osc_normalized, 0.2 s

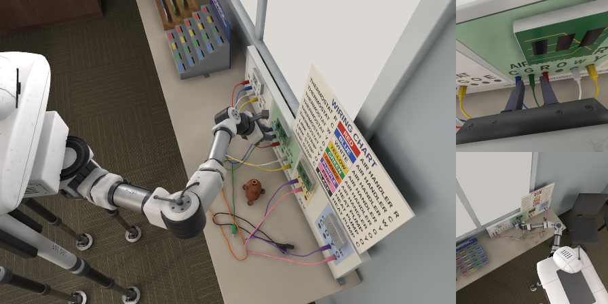R 835 179 903, 69 17 -71, 24 -97 0, 32. Base. Camera 609 -462 1850, 6 52 -85, 99 -12 0

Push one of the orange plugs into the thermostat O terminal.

[-0.105, -0.072, 0.059, -0.001, -0.001, 0.179, 0.42, 0.000, 0.000, 0.000]
